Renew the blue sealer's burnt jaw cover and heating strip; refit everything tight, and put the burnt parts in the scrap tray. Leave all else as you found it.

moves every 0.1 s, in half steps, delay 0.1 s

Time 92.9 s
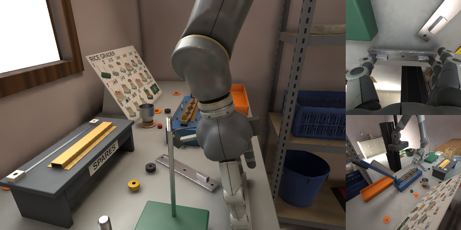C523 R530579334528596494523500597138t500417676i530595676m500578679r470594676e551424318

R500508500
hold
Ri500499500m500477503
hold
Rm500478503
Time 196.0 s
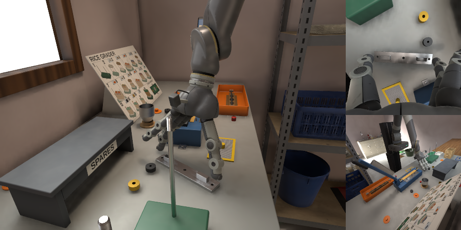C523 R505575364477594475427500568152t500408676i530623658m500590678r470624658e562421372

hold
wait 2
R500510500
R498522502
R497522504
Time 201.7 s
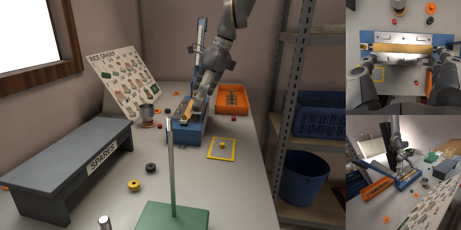C523 R522558431465593509524500597138t500417677i530594677m500579679r470595676e576414375

R502516500
R500512500
R500510500
R500510500
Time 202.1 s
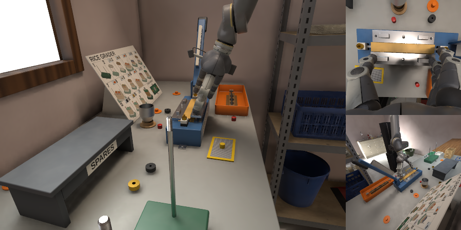C523 R522561431465593508524500597138t500418677i530594677m500579679r470595677e575415378

R500510500
R500508500
R500508500
R500510500
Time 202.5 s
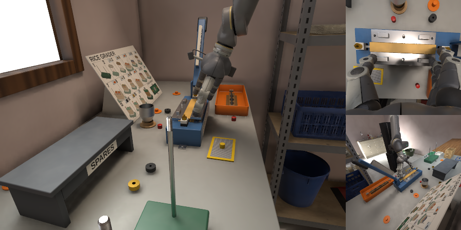C523 R522563431464593509524500597138t500418677i530594677m500579678r470595677e575416379

hold
hold
hold
hold
R502508498500498498500
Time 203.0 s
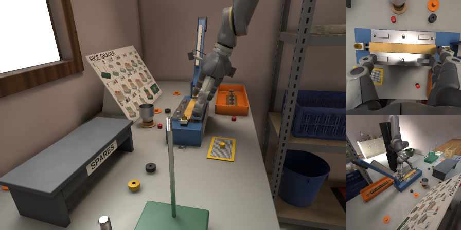C523 R522563431464593509524500597138t500417677i530594677m500579678r470595677e575416379

hold
hold
R500508500498504500500
R500508500498502500500
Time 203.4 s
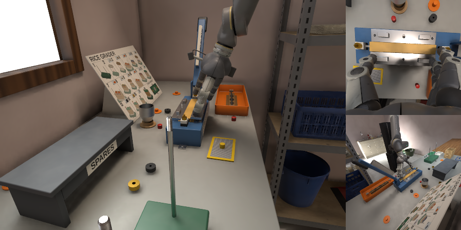C523 R522563431464593508524501597138t500417677i530594677m500579678r470595677e575416379

R500508500
hold
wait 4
R500504500
R500498500
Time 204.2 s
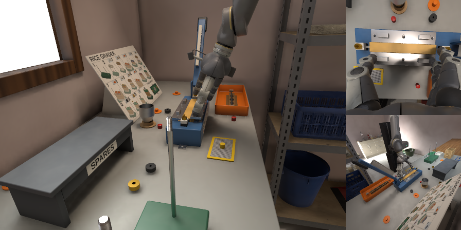C523 R522563431464593508524501597138t500417677i530594677m500579678r470595677e575416379

R500494500
R502486498
R502478498
R500476500
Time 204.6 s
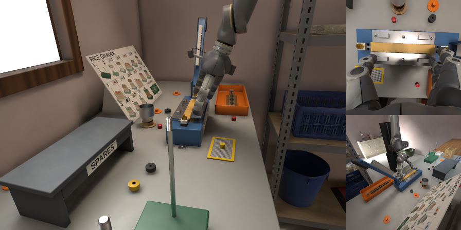C523 R522560431465593508524501597138t500417677i530594677m500579678r470595677e575414376

R498478500
R500482500
hold
R500496500
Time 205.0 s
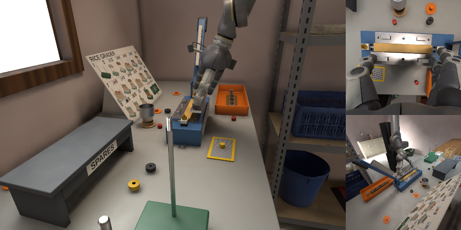C523 R522556431465593508524501597138t500417677i530594677m500579678r470595677e576413374

hold
hold
hold
R500502500500498500500
R498504500
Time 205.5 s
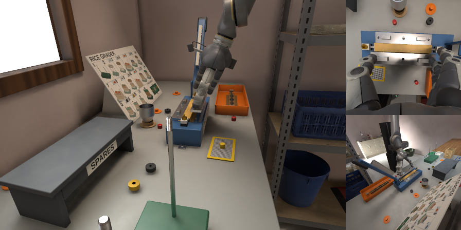C523 R522556431465593508523501597138t500417677i530594677m500579678r470595677e576413374

R498504500
hold
R502504500
R502510500
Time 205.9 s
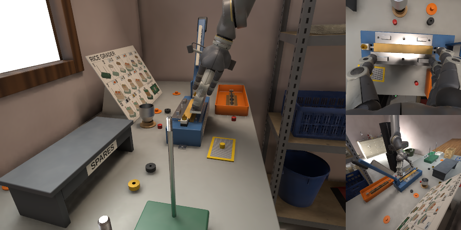C523 R521557431465593508523501597138t500417677i530594677m500579678r470595677e576413375

R502514498500500498500
R502514498
R500512500
R500512500
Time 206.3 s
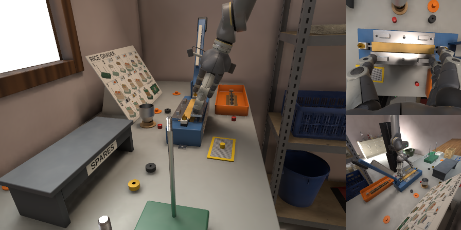C523 R522560431466594508523500597138t500417677i530594677m500579678r470595677e575415376

R500510500
R500510500
R500508500
R500508500
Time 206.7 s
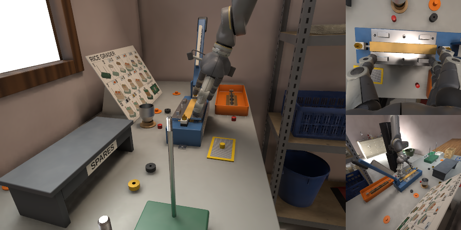C523 R522563431466594508523500597138t500417677i530594677m500579678r470595677e574416378

hold
hold
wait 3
R500500500t500507502m500489503
Rt500499500m500500501
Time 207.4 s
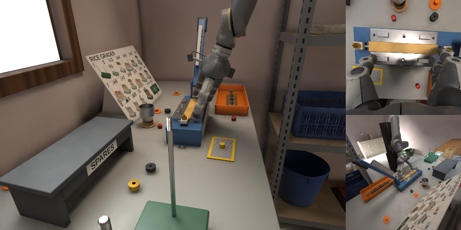C523 R522564431465594508523500597138t500417677i530594677m500579678r470595677e574417379

Rt500498500m500501500
Rm500502500
Rt500500501m500503500
Rt500497501i500509496m500508500r500509496
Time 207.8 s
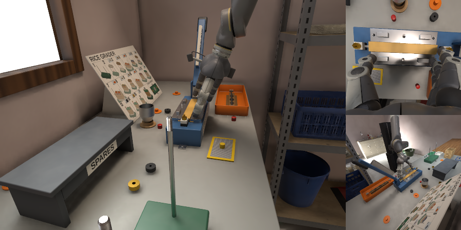C523 R522564431465593508523500597144t500415676i530594677m500582679r470595677e574417379

Rt500496501i500517491m500508500r500517491
Rt500494500i500523486r500517490
Rt500495499i500519486r500514491
R500486500t500508499i500515488m500491500r500516487
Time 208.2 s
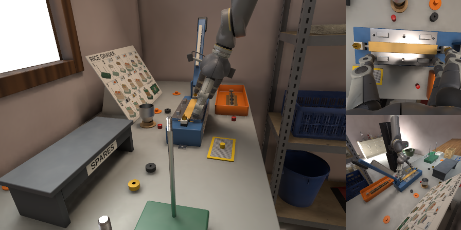C523 R522564431465593508523500597152t500409677i530616664m500591678r470613667e574417379

R500462500t500511499m500488500r500512490
R498434500m500490499
R498412502500500498500t500506499m500490499
R493400507499500494500t500505499m500490499
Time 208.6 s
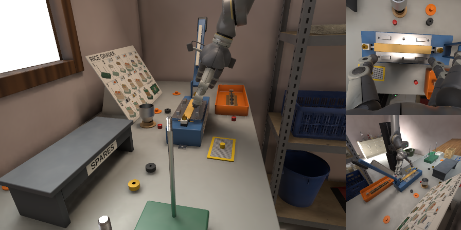C523 R521550431466594508523500597133t500420676i530624657m500576678r470621660e577411370

R488398512498500490500t500505500m500489500
R479400521498500490500t500506500m500488500
R471404532498500490500t500508500m500487500
R459418546496498487500t500509499m500488500
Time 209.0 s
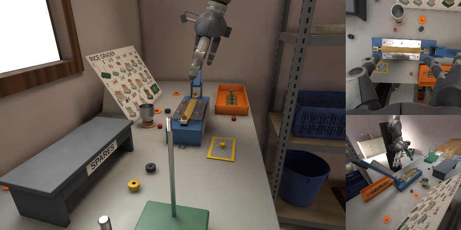C523 R517528436472596507523500597111t500427676i530624657m500562678r470621660e579407361

R444438560496498487500t500509499m500488500
R437464571498500490500t500508499m500488500
R432492577498500490500t500508500m500488500
R434524573498500490500t500509500m500488500
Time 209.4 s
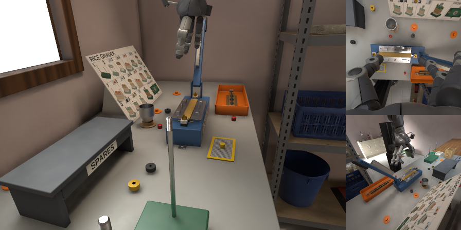C523 R504519450481598504523500597088t500436676i530624657m500547678r470621660e566416369

R440554566499500492500t500511500m500488500
R454576552499500492500t500511500m500495500
R466590537499500492500t500510500m500495500
R473600528499500492500t500512500m500496500
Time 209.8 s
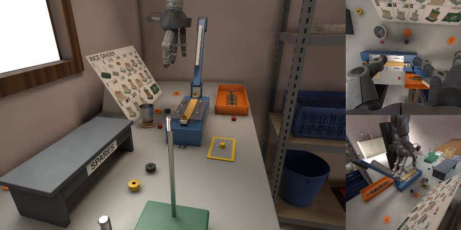C523 R494534462489599502523500597067t500448676i530624657m500538678r470621660e552435381

R481604521499500492500t500512500
R486606514499500492500t500512500m500498500
R491606509499500494500t500501500m500496499
R493602505499500494500t500504499i500496504m500490498r500501499
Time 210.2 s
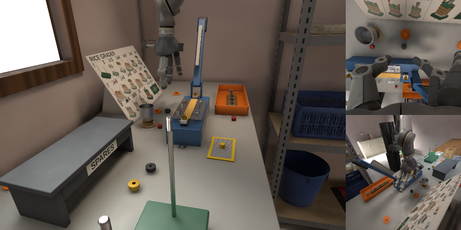C523 R490557465497600500523501597051t500459676i530624657m500534678r470621660e544452389

R497596504501500494500t500501500i500501500m500499500r500504497
R498578502501500496500t500507499i500497502m500494499r500502498
R500554500t500504500i500501499m500506501r500504496
R500528500i500503497
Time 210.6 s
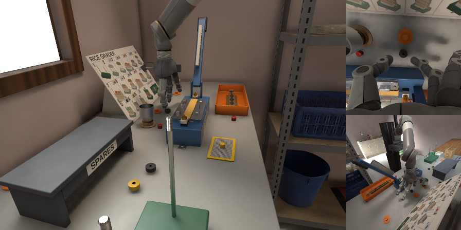C523 R490575466500600500523500597043t500463675i530620661m500529677r470623659e540464392

R500510500i500505496
Ri500505496
Ri500503497
Ri500501499
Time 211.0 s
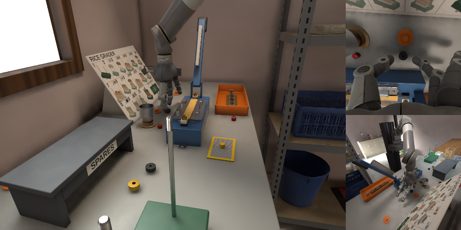C523 R490576466500600500523500597047t500463675i530624658m500534678r470625657e540464392

Ri500501499
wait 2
R500516500t500507500m500492500
R500530498t500511500m500488500
R502530500t500511500m500488500
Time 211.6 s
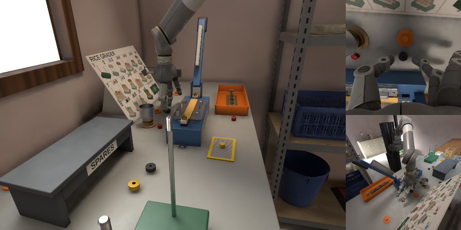C523 R490579466500600500523500597037t500468675i530623659m500528678r470625657e539466393

R502520500t500501500m500499500
R500510500t500503499i500500499m500494498r500497503
Rt500504500i500502498m500497500r500500501
Rt500504501
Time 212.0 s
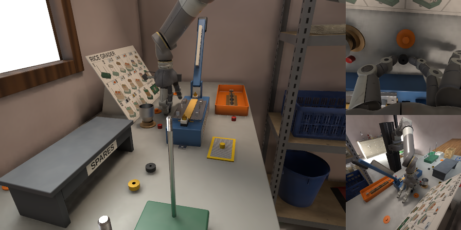C523 R490582466500600500523500597025t500473675i530621661m500521677r470624658e539468393

Rt500500501m500502501r500501499
Rt500500499i500503497m500497499
Rt500503498i500499501m500492497r500497502
Rt500506498i500495504m500489496r500493505
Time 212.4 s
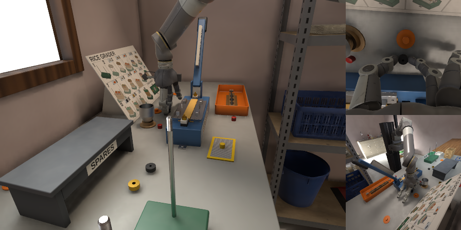C523 R490582466500600500523500597023t500474675i530621661m500521677r470622660e539468393

Ri500492506m500491497r500491507
R500498500t500507498i500491507r500494505
R500484500i500492506m500491497r500497502
R500464500500504500500i500492505r500499501
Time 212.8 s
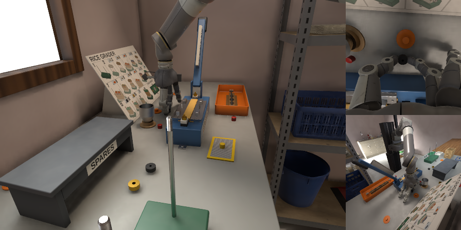C523 R490581466500600500523500597021t500475675i530612668m500520677r470610669e539467393

R500446498500514500500i500496502
R502436498500524500500i500497502r500497502
R500432498500530500500i500495503r500498501
R503432496500534498500
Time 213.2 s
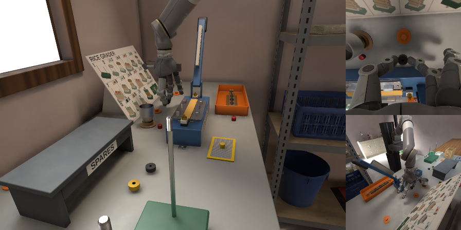C523 R490567466499600500539500592021t500475675i530606671m500520677r470607671e540459390

R503432492498534498500i500497502r500498501
R503432492498534500500i500498501r500496502
R505432493500536500500
R503432490500536500500i500499500r500496502
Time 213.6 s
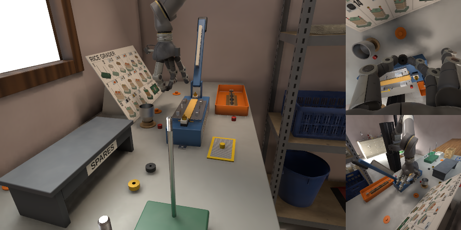C523 R491552464500600500562500578021t500475675i530602674m500520677r470604672e541452385

R504432486500536500500i500499500r500496502
R509436483498536498500i500498501r500496502
R511438477498534498500i500497501r500496502
R512440472500534500500
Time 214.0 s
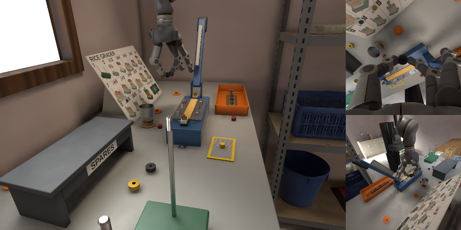C523 R493537461500600500582500558021t500475675i530600674m500520677r470599675e542444378

R518448462500534500500i500497501r500497501
R521460453498534500500i500496501
R524480445498536498500
R527500441498536498500i500498501r500498501
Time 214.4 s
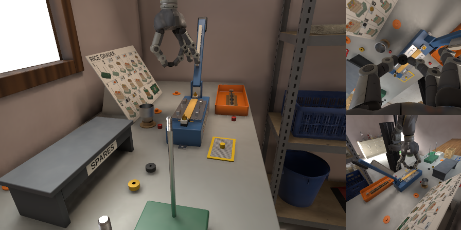C523 R497529452499600500593501537021t500475675i530595676m500520677r470596676e544436371

R527518441500534498500
R526530447500534498500
R520544459500536500500
R515556468498536500500
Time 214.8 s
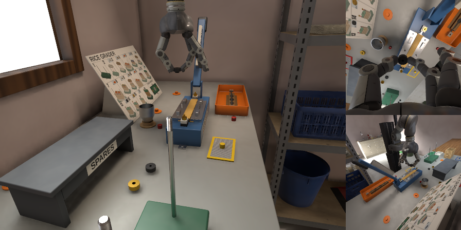C523 R503535439499600501600501506021t500475675i530595676m500520677r470595676e545430357

R512564475498534498500
R506566485500532498500
R503566490500526500500e469536491
R503564494500518500500
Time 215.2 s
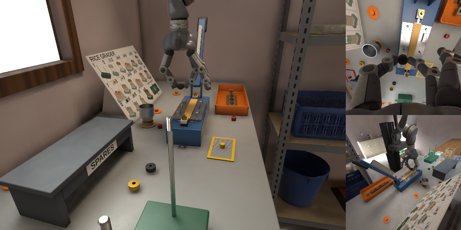C523 R505550435500600500598500482021t500475675i530594676m500520677r470595677e539436354

R503554496500510500500
R500538500
R500518500
hold
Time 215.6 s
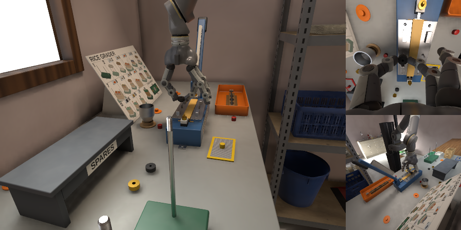C523 R505559435500600500597500477021t500475675i530594676m500520677r470595677e536441355

hold
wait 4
R502502500
R504506501
R502514500
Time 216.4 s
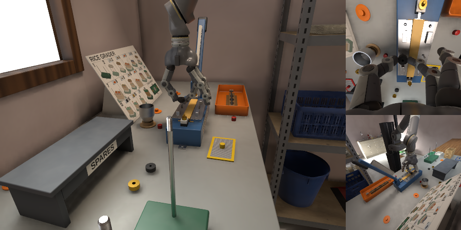C523 R505559435500600500597500477021t500475675i530594676m500520677r470595677e536441355

R500520500
R500520500
R500516500
R500508500
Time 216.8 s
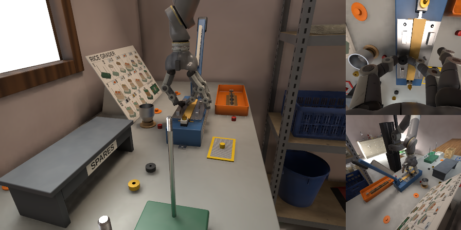C523 R505563435500600500597500477021t500475675i530594676m500520677r470595677e534443355

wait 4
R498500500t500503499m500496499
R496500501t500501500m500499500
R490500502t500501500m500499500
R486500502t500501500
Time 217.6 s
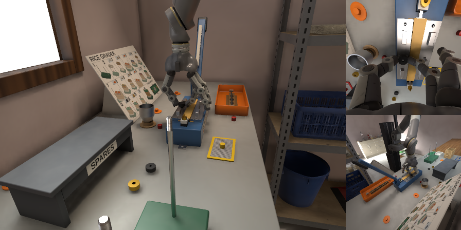C523 R505563435500600500597500477023t500475675i530594676m500522677r470595677e534444356

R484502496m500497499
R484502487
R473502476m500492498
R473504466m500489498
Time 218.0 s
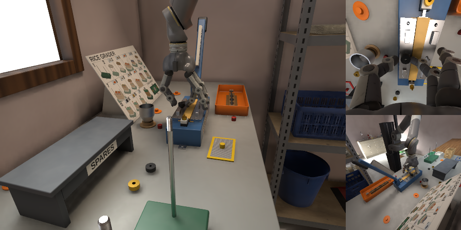C523 R503563434500600500597500477029t500476675i530594676m500529679r470595677e533444354

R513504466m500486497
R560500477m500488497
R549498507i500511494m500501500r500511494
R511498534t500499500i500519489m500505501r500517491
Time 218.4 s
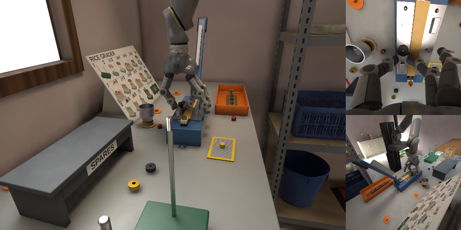C523 R508563428500600500597500477016t500476675i530595676m500516676r470595676e536440351

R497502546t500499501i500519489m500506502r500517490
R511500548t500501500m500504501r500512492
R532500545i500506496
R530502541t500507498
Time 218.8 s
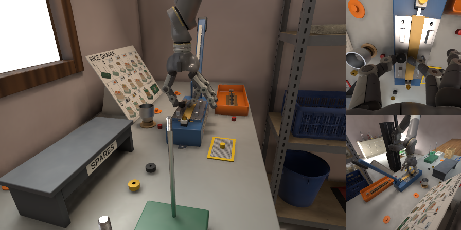C523 R508563436500600500598500478030t500468677i530614665m500522678r470614666e535442357

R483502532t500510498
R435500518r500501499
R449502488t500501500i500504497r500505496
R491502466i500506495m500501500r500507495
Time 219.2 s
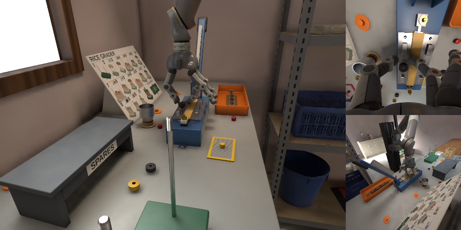C523 R502563441500600499597500477022t500477675i530616664m500522678r470616664e533447360

R506498458t500498500i500506495r500506495
R490500456m500499500
R472500457
R472502459m500492499
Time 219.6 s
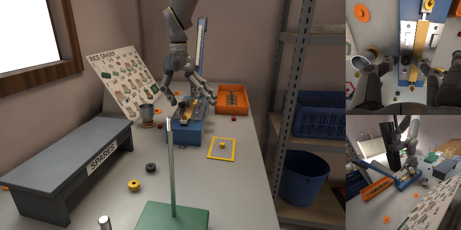C523 R502563434500600500597500477032t500475675i530622659m500530679r470619662e533444354

R517502466m500490498r500502498
R564500479
R551498508i500502499m500499500r500503498
R511500534m500502501
